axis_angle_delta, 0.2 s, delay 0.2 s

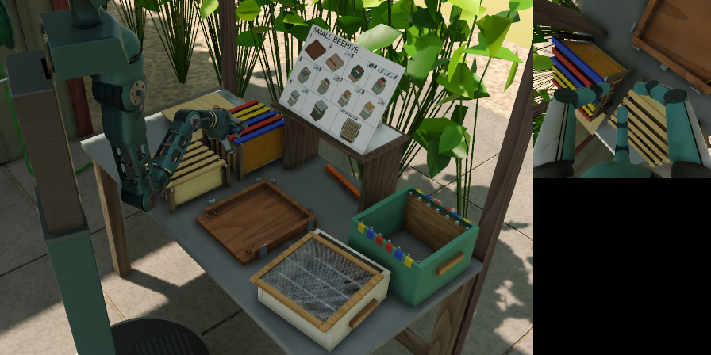R 444 245 228, 43 28 -85, -85 -18 -49, 42, tips 0 -29 152, 25 15 152, -25 15 152. Base. Camera -110 -1347 1360, 31 73 -61, 92 -39 1

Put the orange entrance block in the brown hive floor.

position: 0.0 0.0 -4.0; gripper: 4.2; thumb: 0.0 0.0 0.0; index: 0.0 0.0 0.0; middle: 0.0 0.0 0.0
